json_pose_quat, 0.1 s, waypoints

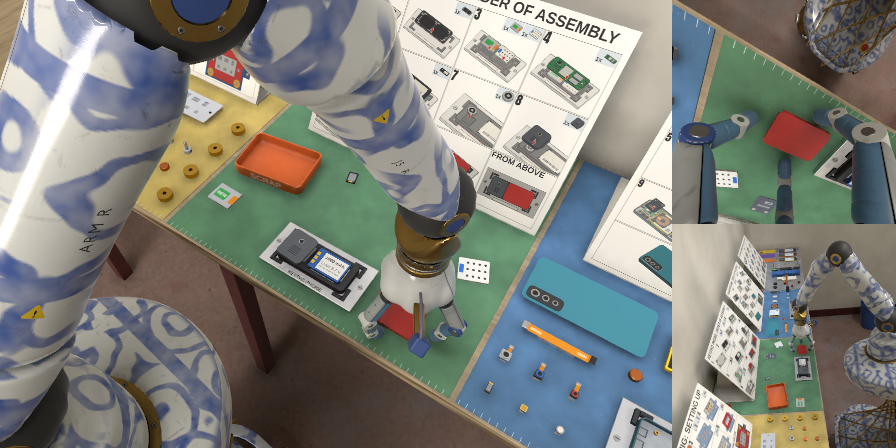R 432 -140 15, 0 0 -100, -9 100 0, 74, tips 0 -41 146, 40 23 146, -41 25 146. Base. Camera 141 -272 647, 44 39 -81, 65 -76 -1
{"arm": {"position": [0.432, -0.140, 0.015], "rotation": [0.000, -0.045, 0.999, 0.001], "gripper": 0.074, "thumb": [0.000, -0.041, 0.146], "index": [0.040, 0.023, 0.146], "middle": [-0.041, 0.025, 0.146]}, "base": [0.000, 0.000, 0.000]}

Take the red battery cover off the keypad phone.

{"arm": {"position": [0.432, -0.139, 0.014], "rotation": [0.001, -0.045, 0.999, -0.001], "index": [0.042, 0.025, 0.147], "middle": [-0.039, 0.022, 0.147]}, "base": [0.001, 0.000, 0.000]}
